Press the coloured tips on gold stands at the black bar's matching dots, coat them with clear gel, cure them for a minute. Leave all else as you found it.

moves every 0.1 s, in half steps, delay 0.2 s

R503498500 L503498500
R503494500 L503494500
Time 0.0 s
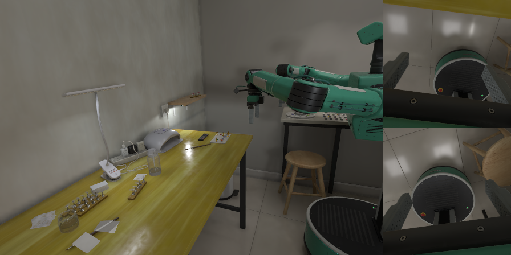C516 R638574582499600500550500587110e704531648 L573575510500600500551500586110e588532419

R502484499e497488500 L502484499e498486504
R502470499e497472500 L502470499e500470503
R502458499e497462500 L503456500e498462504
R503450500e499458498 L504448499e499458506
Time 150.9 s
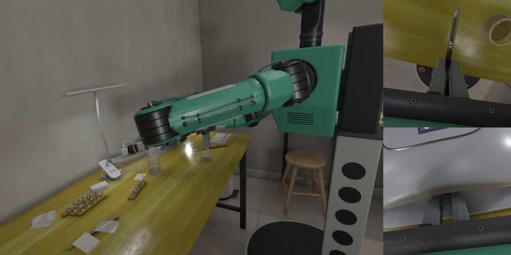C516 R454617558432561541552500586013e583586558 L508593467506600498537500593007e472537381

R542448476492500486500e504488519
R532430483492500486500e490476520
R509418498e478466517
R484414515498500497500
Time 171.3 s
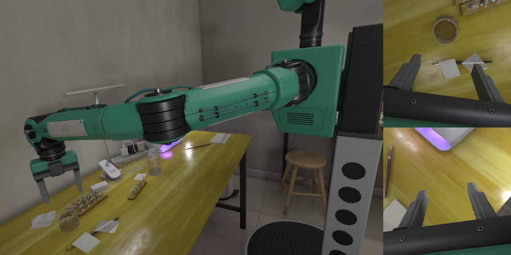C516 R508591599436571469456500590059e634566597 L392590389500600500582500558076e480527357

L504498499
hold
hold
hold
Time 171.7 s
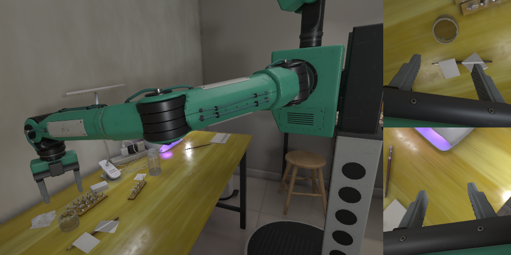C516 R508591599436571469456500590059e634566597 L392590388500600500582500558076e480527357

hold
hold
hold
hold
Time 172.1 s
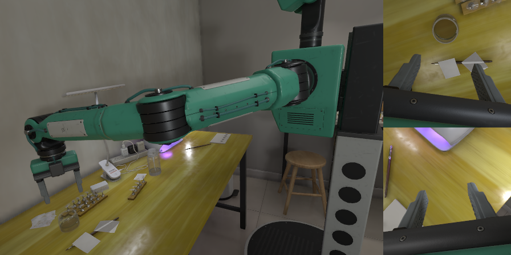C516 R508591599436571469456500590059e634566597 L392590388500600500582500558076e480527357

hold
hold
hold
hold
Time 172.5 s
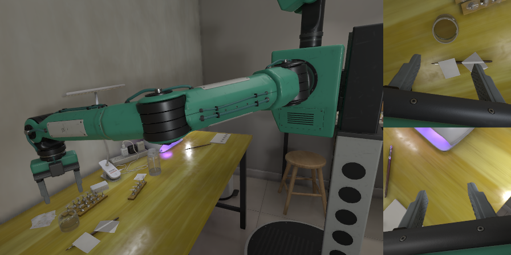C516 R508591599436571469456500590059e634566597 L392590388500600500582500558076e480527357

hold
hold
hold
hold
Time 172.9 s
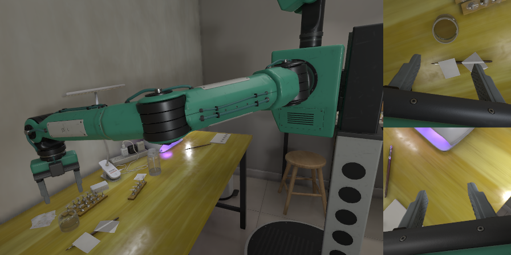C516 R508591599436571469456500590059e634566597 L392590388500600500582500558076e480527357

hold
hold
hold
hold
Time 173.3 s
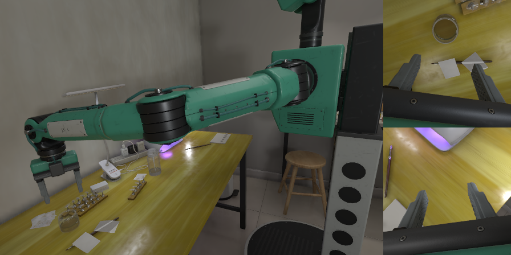C516 R508591599436571469456500590059e634566597 L392590388500600500582500558076e480527357

hold
hold
hold
hold
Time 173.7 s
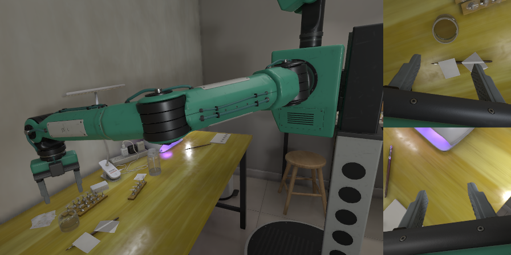C516 R508591599436571469456500590059e634566597 L392590388500600500582500558076e480527357

hold
hold
hold
hold
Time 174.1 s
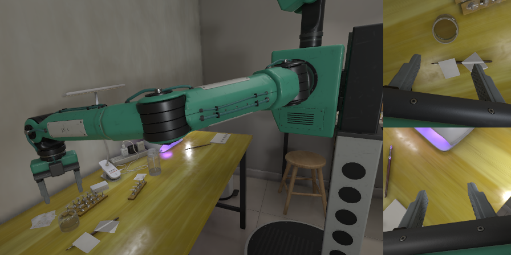C516 R508591599436571469456500590059e634566597 L392590388500600500582500558076e480527357

hold
hold
hold
hold
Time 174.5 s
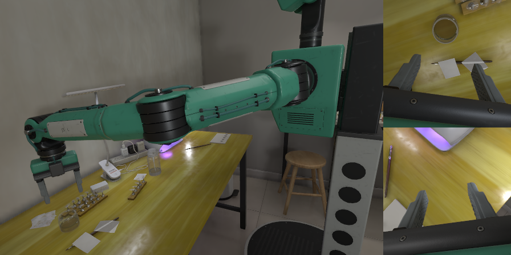C516 R508591599436571469456500590059e634566597 L392590388500600500582500558076e480527357

hold
hold
hold
hold
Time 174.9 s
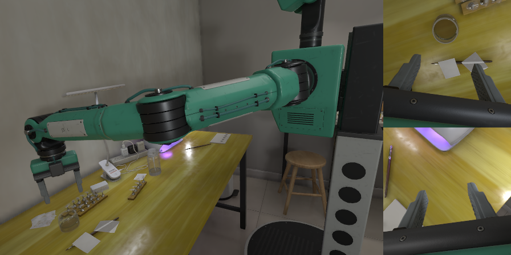C516 R508591599436571469456500590059e634566597 L392590388500600500582500558076e480527357

hold
hold
hold
hold
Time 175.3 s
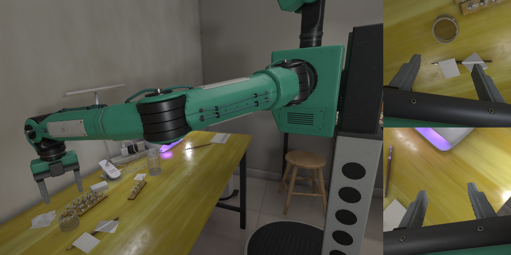C516 R508591599436571469456500590059e634566597 L392590388500600500582500558076e480527357

hold
hold
hold
hold
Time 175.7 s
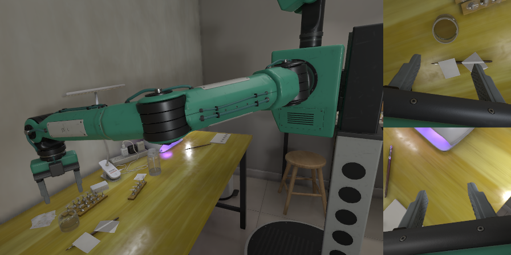C516 R508591599436571469456500590059e634566597 L392590388500600500582500558076e480527357

hold
hold
hold
hold
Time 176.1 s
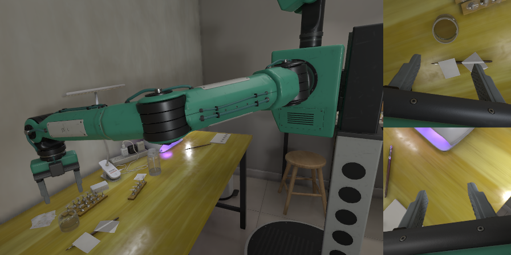C516 R508591599436571469456500590059e634566597 L392590388500600500582500558076e480527357

hold
hold
hold
hold
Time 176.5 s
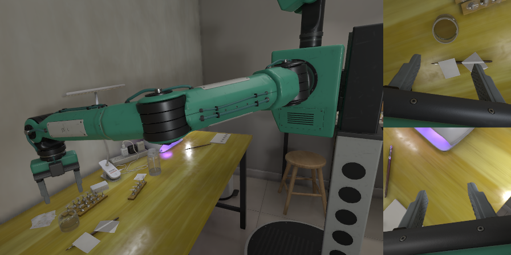C516 R508591599436571469456500590059e634566597 L392590388500600500582500558076e480527357

hold
hold
hold
hold
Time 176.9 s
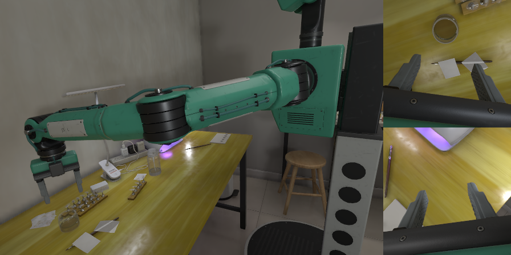C516 R508591599436571469456500590059e634566597 L392590388500600500582500558076e480527357

hold
hold
hold
hold
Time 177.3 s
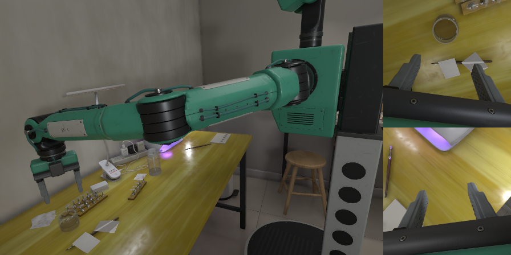C516 R508591599436571469456500590059e634566597 L392590388500600500582500558076e480527357

hold
hold
hold
hold
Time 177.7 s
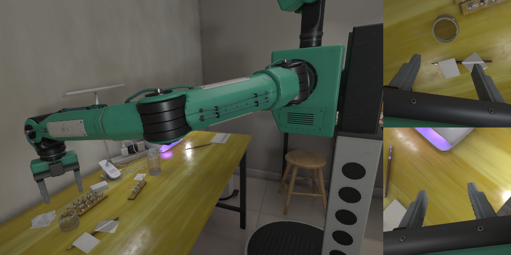C516 R508591599436571469456500590059e634566597 L392590388500600500582500558076e480527357

hold
hold
hold
hold
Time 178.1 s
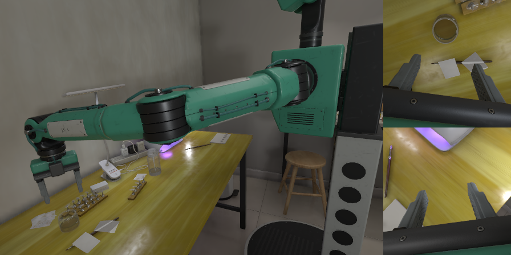C516 R508591599436571469456500590059e634566597 L392590388500600500582500558076e480527357

hold
hold
hold
hold
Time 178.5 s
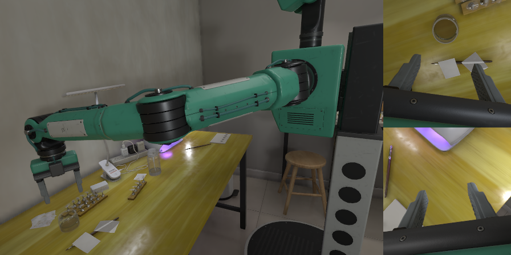C516 R508591599436571469456500590059e634566597 L392590388500600500582500558076e480527357

hold
hold
hold
hold
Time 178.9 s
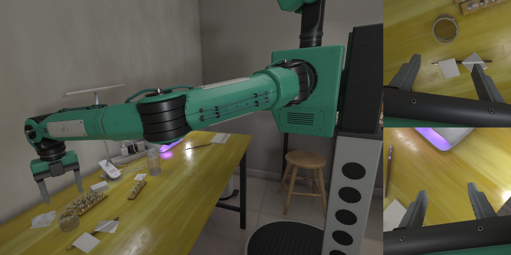C516 R508591599436571469456500590059e634566597 L392590388500600500582500558076e480527357

hold
hold
hold
hold
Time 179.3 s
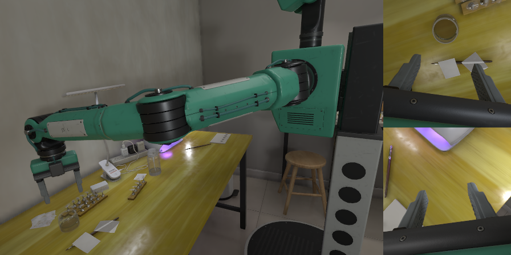C516 R508591599436571469456500590059e634566597 L392590388500600500582500558076e480527357

hold
hold
hold
hold
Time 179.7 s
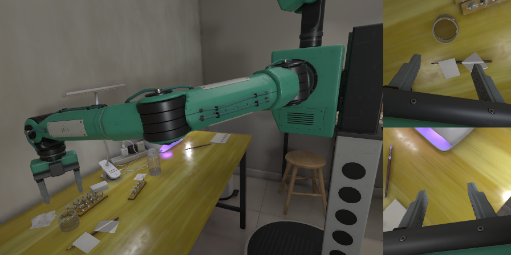C516 R508591599436571469456500590059e634566597 L392590388500600500582500558076e480527357

hold
hold
hold
hold
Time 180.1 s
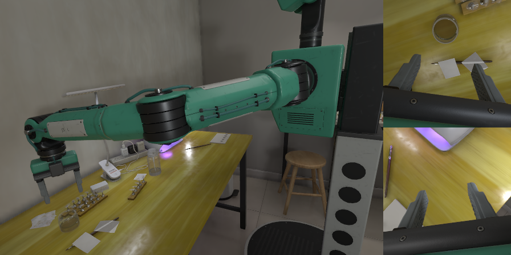C516 R508591599436571469456500590059e634566597 L392590388500600500582500558076e480527357

hold
hold
hold
hold
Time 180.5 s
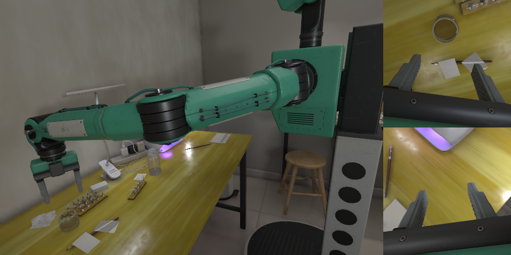C516 R508591599436571469456500590059e634566597 L392590388500600500582500558076e480527357

hold
hold
hold
hold
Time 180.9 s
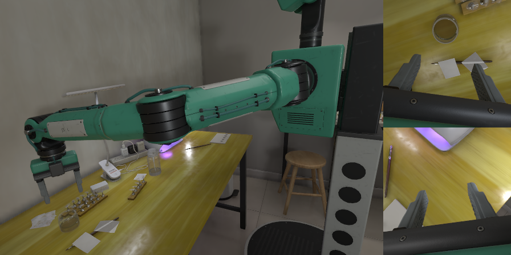C516 R508591599436571469456500590059e634566597 L392590388500600500582500558076e480527357

hold
hold
hold
hold
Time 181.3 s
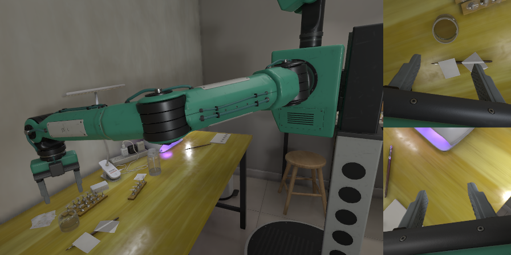C516 R508591599436571469456500590059e634566597 L392590388500600500582500558076e480527357

hold
hold
hold
hold
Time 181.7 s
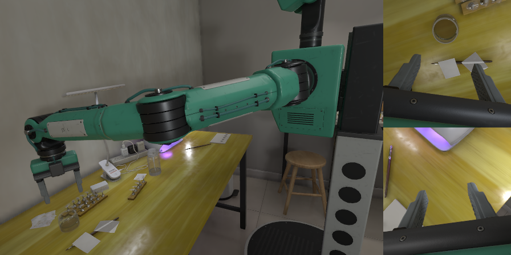C516 R508591599436571469456500590059e634566597 L392590388500600500582500558076e480527357

hold
hold
hold
hold
